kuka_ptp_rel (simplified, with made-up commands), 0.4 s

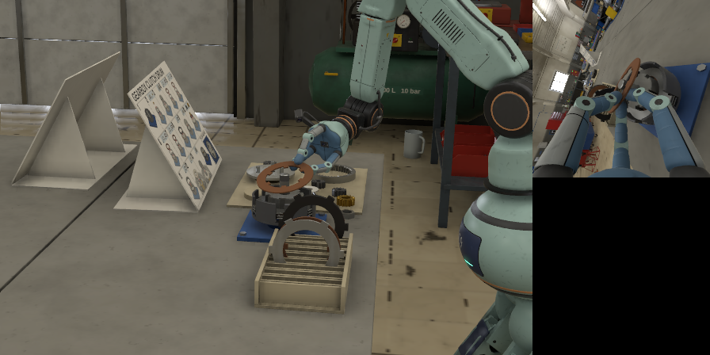R joints 39 35 129 89 80 10, 414 -54 128, 62 74 -27, -17 -21 -96, 7, tips 0 -7 146, 12 7 148, -12 7 147. Torso joints 271. Base. Camera 548 1740 644, -3 -96 -29, -100 3 1

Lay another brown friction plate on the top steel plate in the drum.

PTP_REL {A1 -0.19, A2 2.85, A3 0.94, A4 3.20, A5 1.33, A6 -4.10}
GRIP(0.0)
